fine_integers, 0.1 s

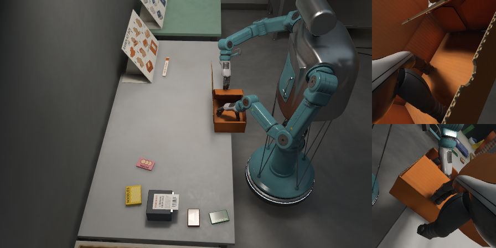R 419 -159 102, 1 1 -100, 3 100 1, 60, tips 15 10 124, 21 83 126, 5 85 125. L 404 33 15, 3 0 -100, -89 45 -2, 96, tips 15 12 123, 21 -106 124, 4 -106 125. Base. Camera 575 1351 1485, 4 -65 -76, -100 -3 -2
41862,-15872,10232,537,31357,149,5960,1549,952,12434,2114,8313,12560,451,8511,12515,40412,3263,1517,-16347,26524,-188,9600,1504,1231,12280,2108,-10561,12425,406,-10626,12506,0,0,0

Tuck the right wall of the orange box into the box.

41791,-14321,10886,531,31402,-15,6233,1559,937,12433,2131,8759,12538,362,8652,12631,39715,3867,-148,-16610,26834,806,8826,1512,1047,12326,2104,-10547,12452,407,-8896,12726,-4,3,0
